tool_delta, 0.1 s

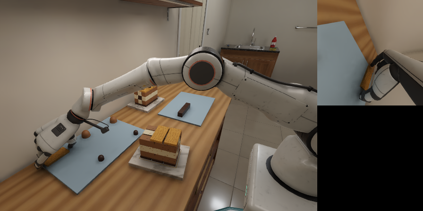R -426 481 471, -47 84 28, -51 0 -86, 73, tips 20 2 177, 22 131 178, 9 62 105, -14 57 93, -30 55 84. Base. Camera 509, 0 47 88, 100 1 0

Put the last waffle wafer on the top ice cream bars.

R501500502499500500498t502502500i500498500m500500499r500500500l500500500 B500500500
